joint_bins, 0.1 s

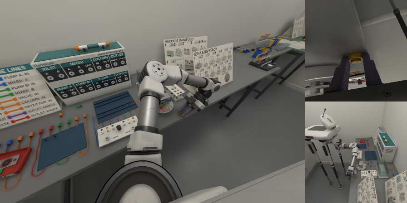R joints 13 109 115 87 60 112 -10, 569 -293 16, -11 70 -71, -99 -15 1, 24. Torso joints 612. Base. Camera 248 -21 505, 67 -18 -71, -26 -96 0

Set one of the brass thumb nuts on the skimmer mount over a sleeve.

120 133 121 136 129 119 127 0 128 128 128 128
